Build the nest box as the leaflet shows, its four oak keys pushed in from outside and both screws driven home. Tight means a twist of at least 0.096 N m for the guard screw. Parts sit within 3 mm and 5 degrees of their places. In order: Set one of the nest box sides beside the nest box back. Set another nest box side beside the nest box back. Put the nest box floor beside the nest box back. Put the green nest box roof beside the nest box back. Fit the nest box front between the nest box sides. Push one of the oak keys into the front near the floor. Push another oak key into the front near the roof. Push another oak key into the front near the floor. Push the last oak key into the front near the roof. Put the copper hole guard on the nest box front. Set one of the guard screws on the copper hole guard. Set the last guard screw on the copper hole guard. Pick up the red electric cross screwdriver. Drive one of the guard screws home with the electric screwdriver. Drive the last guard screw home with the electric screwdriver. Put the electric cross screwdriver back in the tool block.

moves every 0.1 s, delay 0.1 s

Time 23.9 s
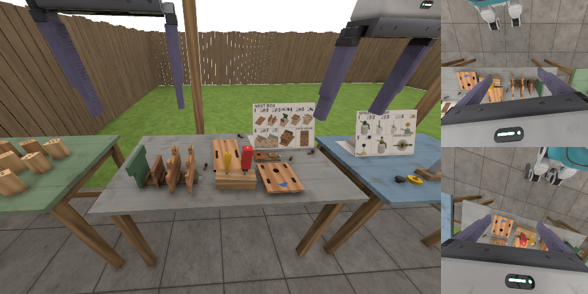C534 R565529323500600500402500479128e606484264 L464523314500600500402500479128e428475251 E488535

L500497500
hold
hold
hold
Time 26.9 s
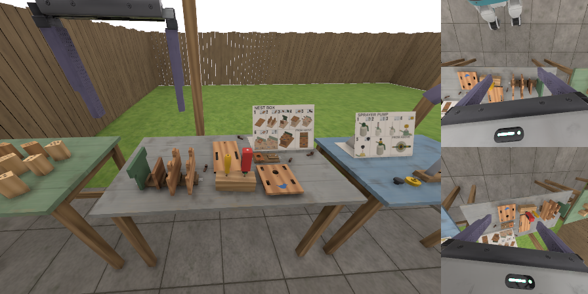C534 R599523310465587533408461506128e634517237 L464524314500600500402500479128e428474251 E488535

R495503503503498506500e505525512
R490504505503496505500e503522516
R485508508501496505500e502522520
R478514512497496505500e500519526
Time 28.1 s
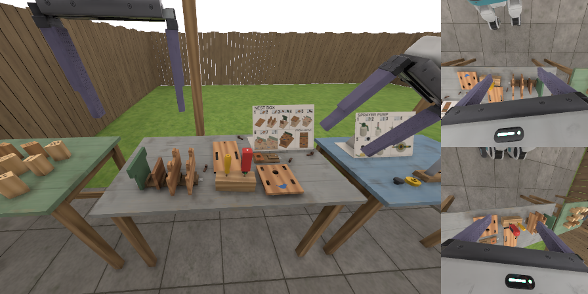C534 R566543320454588511411454500128e631534267 L464524314500600500402500479128e428474251 E488535

R473515498495497492500e489487519
R476515497495498491500e489486517
R480513496496499491500e488485516
R483512496497499491500e489484513
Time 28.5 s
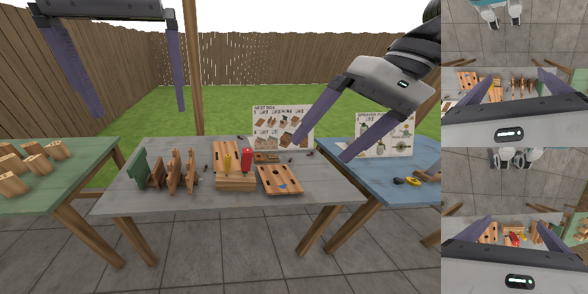C534 R554550319468595501405468500128e624527278 L464524314500600500402500479128e428474251 E488535

R487512496498500491500e489484511
R490511497499501490500e490484509
R493509497499501491500e490483507
R495508497499501492500e491484505
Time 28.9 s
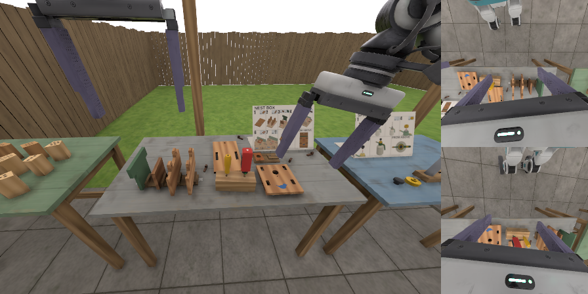C534 R549555318482598499402482502128e620520282 L464524314500600500402500479128e428474251 E488535

R497508497500501492500e492486504
R499507498500501492500e493487503
R500505498500501493500e493488502
R500504499501502495500e495491501
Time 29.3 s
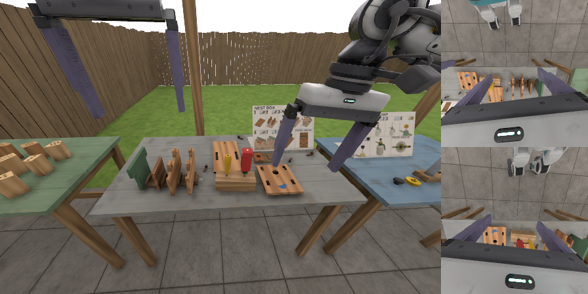C534 R548558317493600499400493503128e617515284 L464524314500600500402500479128e428474251 E488535

R501503499501502496500e496492500
R501503499500501496500
R501502499500500497500
hold
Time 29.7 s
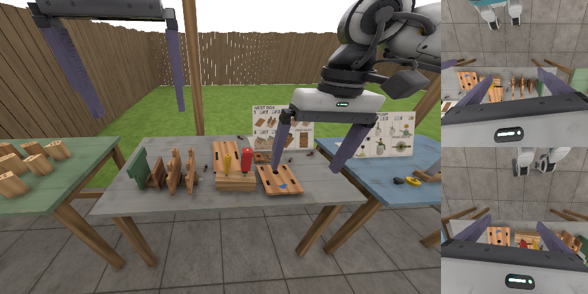C534 R549559316500600500400500505128e614511284 L464524314500600500402500479128e428474251 E488535

hold
hold
B504500501
B512500503
B523500505
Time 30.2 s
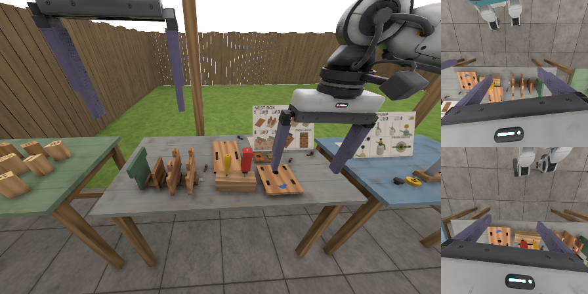C534 R549559316500600500400500505128e614511286 L464523315500600500402500479128e427474252 E488535

B535500507
B544500509
B552501511
B558501512
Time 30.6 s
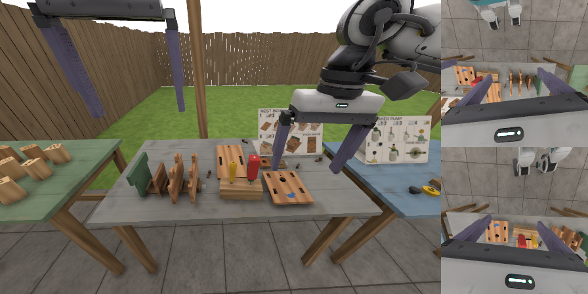C534 R549559316500600500400500505128e614511284 L464523314500600500402500479128e428474251 E488535

B563501513
B565501514
B565501514
B564500513
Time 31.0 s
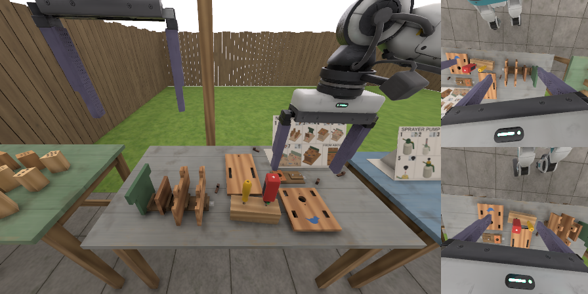C534 R549559316500600500400500505128e614511284 L464524314500600500402500479128e428474251 E488535

B561500513
B556501512
B548501510
B540500508
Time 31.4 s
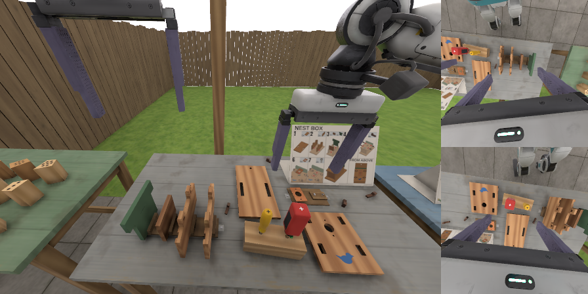C534 R549559316500600500400500505128e614511287 L464524314500600500402500479128e427474253 E488535

B530500507
B520500504
B509500502
hold
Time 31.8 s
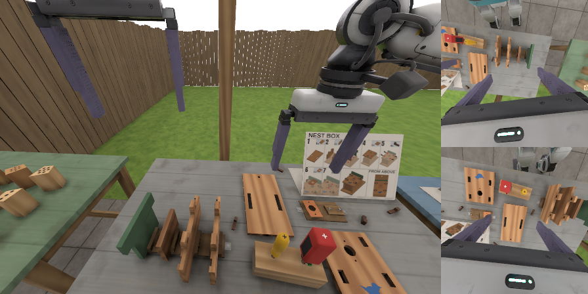C534 R549559316500600500400500505128e614511284 L464524314500600500402500479128e428474250 E488535

hold
hold
hold
hold
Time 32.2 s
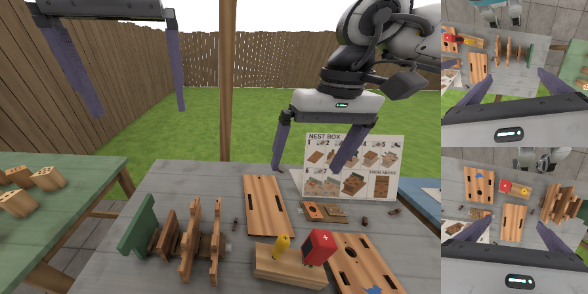C534 R549559316500600500400500505128e614511284 L464524314500600500402500479128e428474251 E488535

hold
hold
E503513
E507537
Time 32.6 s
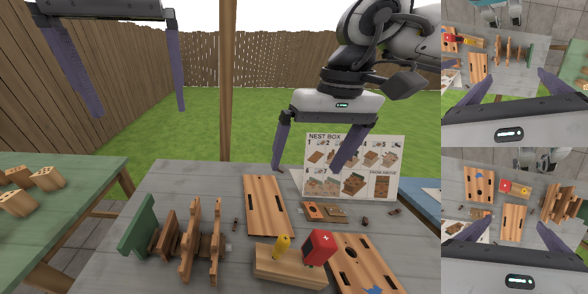C534 R549559316500600500400500505128e614511284 L464524314500600500402500479128e428474251 E488535

E511560
E512566
E509550
hold
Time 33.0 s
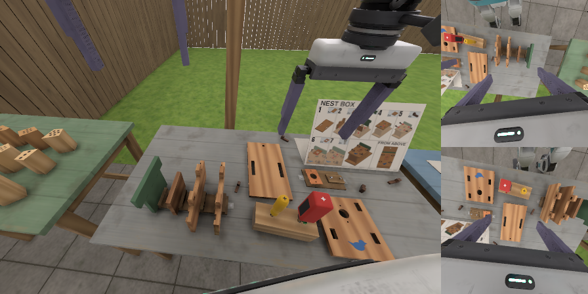C547 R552554317500600500400500509128e617507282 L468519319500600500401500483128e429469257 E491548

hold
hold
hold
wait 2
R492507499500500500460 L495505497500497500500e490501499
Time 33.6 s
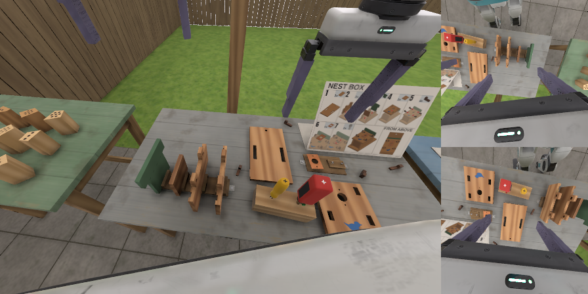C551 R553553317500600500401500510128e617505282 L468518320500600500401500484128e429468258 E491552

R483515498500500500460 L488511494500493500500e480503497
R472524497500500500460 L478519490500489500500e471503491
R463530497 L472526486500485500500e463505489
R459533496500500500500 L470528484500483500500e458510490
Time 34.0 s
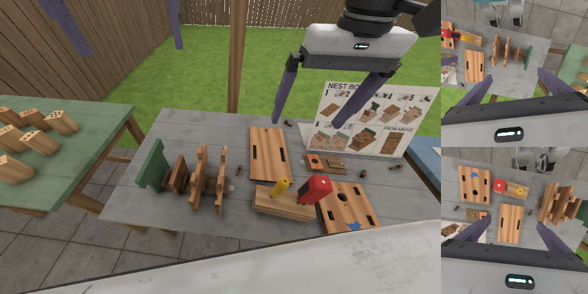C551 R544561316500600500401500510122e611505288 L462524316500600500404500471128e417469255 E491552

R458535496500500500460 L469529484500483500500e459514490
R459535496500500501461 L469529485499483500500e460517490
R460534496 L469528484499483500500e463517489
R459534496 L469528484500482500500e464519488
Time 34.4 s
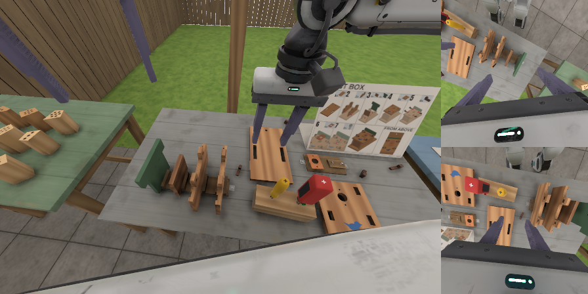C551 R526576314500600500401500510051e597505299 L448537309500600500415500447128e399476250 E491552

R459535497 L468529484500482500500e466521486
R459534497 L469529484499483500500e467524487
R461533497 L469529484499483500500e469525486
R469526497 L469528484500483501500e470529485
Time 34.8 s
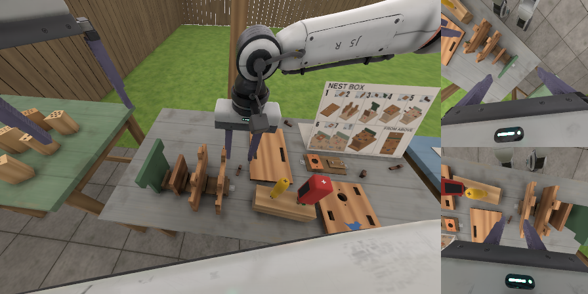C551 R508592312500600500401500510051e579509308 L435550302500600500432500427128e385487244 E491552

R479517498 L471527485500484501500
R489508499500501500500 L478521488500488500500
L485513492499492500500
L493506496499496500500
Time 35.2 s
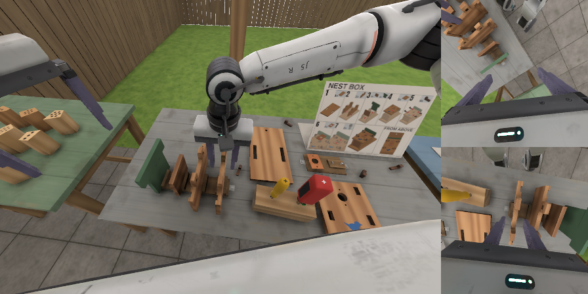C551 R500598311500600500401500511051e573511310 L424560296500600500449501414128e376496237 E491552

R501500501 L498502499
L500500500500500501500
hold
L500500500500500500500
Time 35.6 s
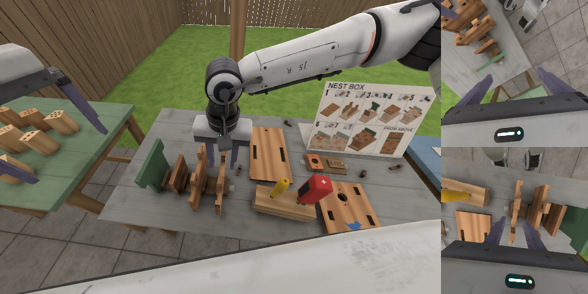C551 R500598312500600500401500511051e573511310 L422561296500600500451500413128e376496237 E491552

R500501500
R500507500
R500516500
R500526500
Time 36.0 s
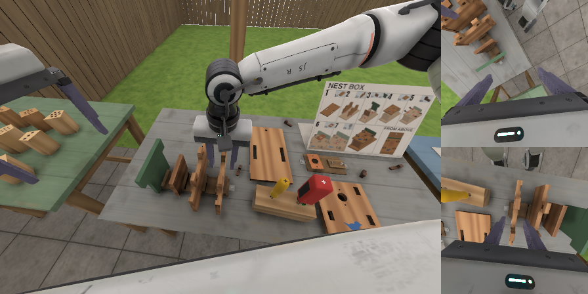C551 R500600312500600500401500511051e572513311 L422561296500600500451500413128e376496237 E491552

R500533500
R500536499
R499534500501499501500
R500526500
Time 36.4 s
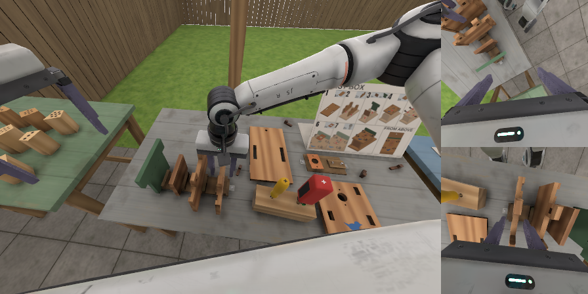C551 R500615312500600500401500511051e570521313 L422561296500600500451500413128e376496237 E491552

R500517500
R500508500
R500503500
hold
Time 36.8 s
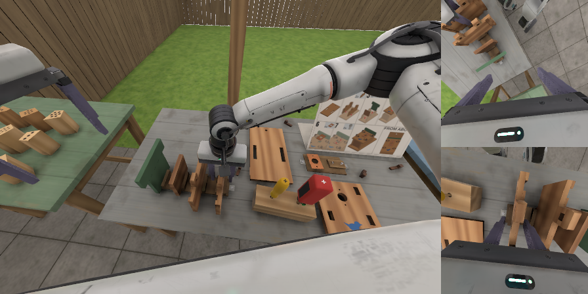C551 R500621312499600500401499510051e569524314 L422561296500600500451500413128e376496237 E491552

R500500500500500500460
R500499500500500500460
R500499500500500500460
hold
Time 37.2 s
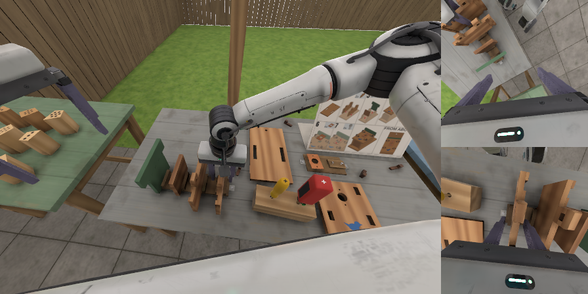C551 R500621312499600500401499510051e570524314 L422561296500600500451500413128e376496237 E491552

hold
R500500500500500500467
hold
hold
hold
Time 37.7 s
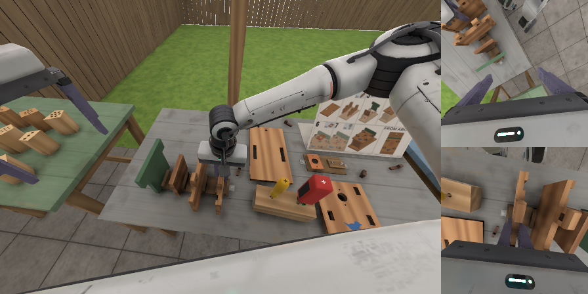C551 R500621312499600500401499510015e570524314 L422561296500600500451500413128e376496237 E491552

hold
hold
hold
R500491500e500492499
R500481500e502487498
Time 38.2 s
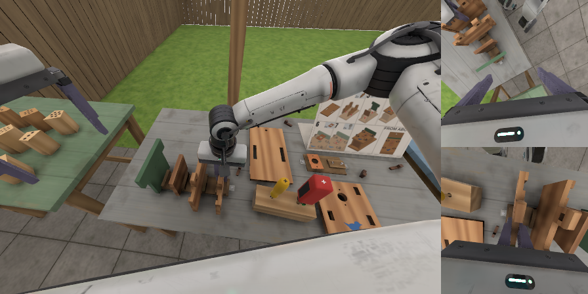C551 R500621312500600500401500510015e570522313 L422561296500600500451500413128e376496237 E491552

R500470500500501499500e504483497
R504465502e508481495
R517473510e521486493
R532485517e533494491
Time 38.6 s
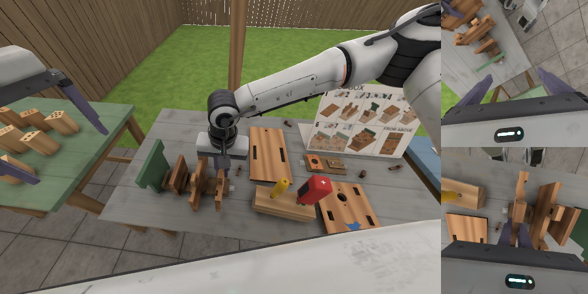C551 R502608313500600501401500511015e575516311 L422561296500600500451500413128e376496237 E491552

R541493522499500500500e539498489
R544495524e539500487
R544495524e538501485 L500500500
R544496524e535502484
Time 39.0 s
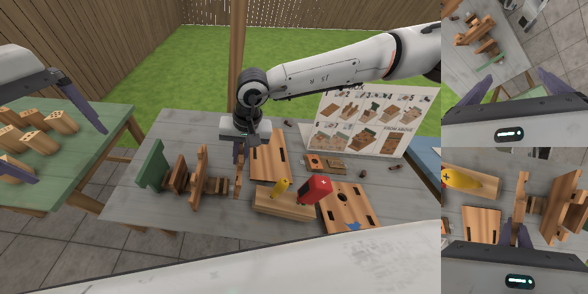C551 R519605322500600499401500511015e592516306 L422561296500600500451500413128e376496237 E491552

R544497524e531503484
R544500524e529505484
R544505524e525507485
R543511523e522509486
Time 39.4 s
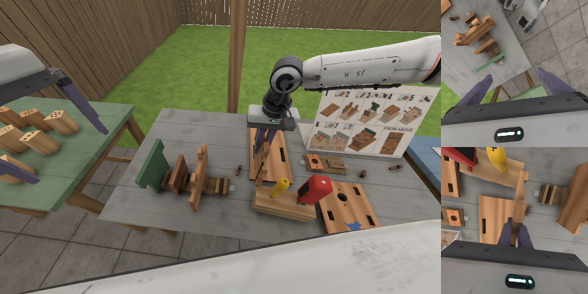C551 R539605333500600499401500511015e605518299 L422561296500600500451500413128e376496237 E491552

R542514523501500500500e518510488
R542516523e515511490
R542516523e511509492
R540515521
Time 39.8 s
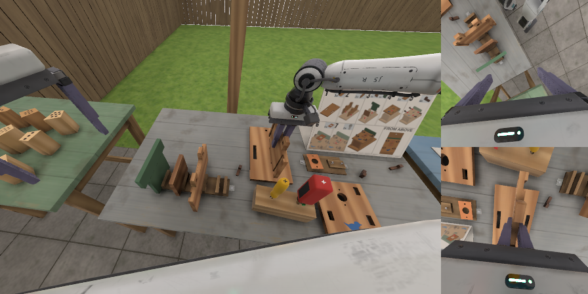C551 R558611343500600500401500511015e611523294 L422561296500600500451500413128e376496237 E491552

R531511517
R521507511
R510503506
hold
